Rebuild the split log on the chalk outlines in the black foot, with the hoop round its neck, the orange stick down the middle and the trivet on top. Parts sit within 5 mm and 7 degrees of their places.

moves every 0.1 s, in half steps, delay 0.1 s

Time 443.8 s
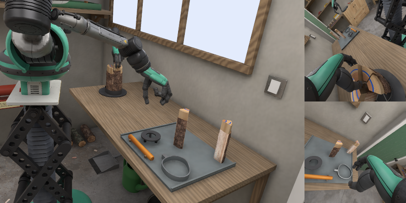C522 R511587464500600499598500519042t515518625i524575626m507575625r490540566l479539560e432513399 L450609655503600501459500591050t515486624i524421625m507420625r490458556l478458551e371549639

L500510500
L500510500
L500510500
L500510500
L500510500
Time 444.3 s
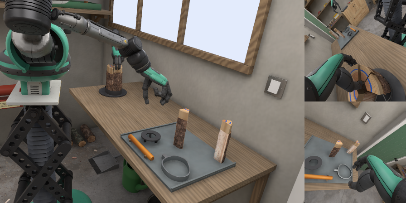C522 R511587464500600499598500519042t515518625i524575626m507575625r490540566l479539560e432513399 L451611656503600501459500591050t515486624i524421625m507420625r490458556l478458551e371549639

L498510499
L498510499
L500510500
L500510500
L500510500
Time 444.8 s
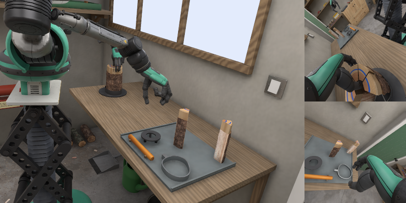C522 R511587464500600499598500519042t515518625i524575626m507575625r490540566l479539560e432513399 L451614656503600501459500591050t515486624i524421625m507420625r490458556l478458551e372550639

L500498500
hold
L500498500
hold
hold
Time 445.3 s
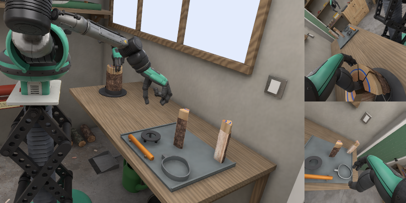C522 R511587464500600499598500519042t515518625i524575626m507575625r490540566l479539560e432513399 L451614656503600501459500591050t514486624i524421625m507420625r490458556l478458551e372550639

hold
L498500499t501485498i499507499m499507499r500499500
Lt500495500i500503500m500502500
Lt500501500i500499500m500499500r500501500
Lt500501500i500499500r500501500
Lt500501500i500498500m500498500
Lt500502500i500497500m500498500
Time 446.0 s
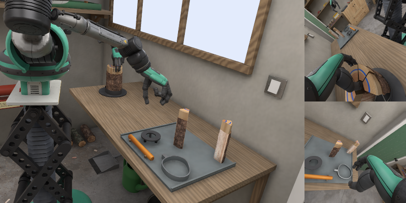C522 R511587464500600499598500519042t515518625i524575626m507575625r490540566l479539560e432513399 L450614656503600502459500591054t514488624i524420625m506419625r490458556l478458551e372550639

Lt500506500i500494500m500494500r500500501l500501501
Lt501506500m500495500r500502503l500500503
Lt501504500m500497500r500501506l501502505
Lt501500500l500501503
L500496500r500500503l501502504
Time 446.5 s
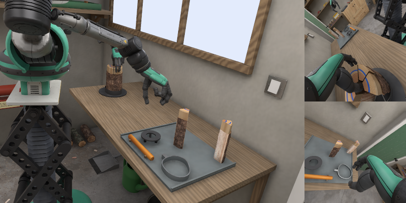C522 R511587464500600499598500519042t515518625i524575626m507575625r490540566l479539560e432513399 L450614656503600502459500591066t515494624i524414625m506413625r490460561l478460555e372550639

L500486500r500500502
L500470500r500500502l501501503
L501450498r500500502
L501436498r500500502
L500442500r500500502
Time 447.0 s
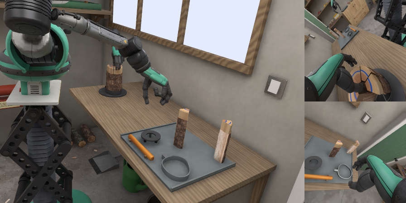C522 R511587464500600499598500519042t515518625i524575626m507575625r490540566l479539560e432513399 L451607655503600502459500591065t515493624i524414625m506413625r490460565l479461559e370548639

L500458500
L500478500
hold
L500498500
hold
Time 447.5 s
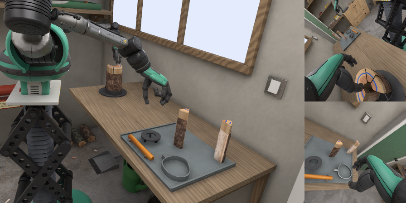C522 R511587464500600499598500519042t515518625i524575626m507575625r490540566l479539560e432513399 L451599656503600502459500591065t515493624i524414625m506413625r490460566l479461559e370548639

hold
B501498499
B504490497
B508480495
B513468492
B517458489
